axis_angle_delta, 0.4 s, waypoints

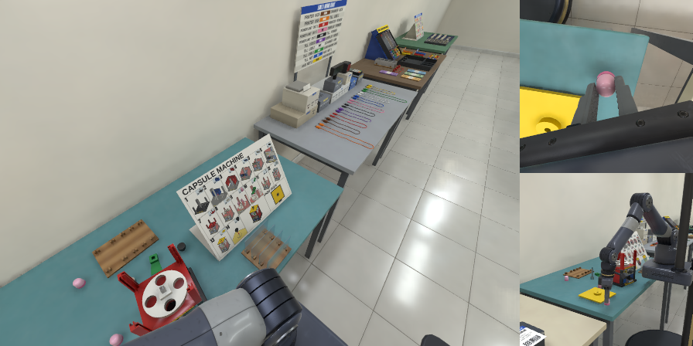R 202 519 812, 1 -1 -100, -40 92 -1, 25. Base. Camera -6 94 1560, 47 -54 -70, -75 -66 0

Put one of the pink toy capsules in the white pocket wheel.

position: 4.3 -10.6 8.4; rotation: 0.00 0.03 -1.00 17.3; gripper: 2.2
base: 0.0 0.0 0.0
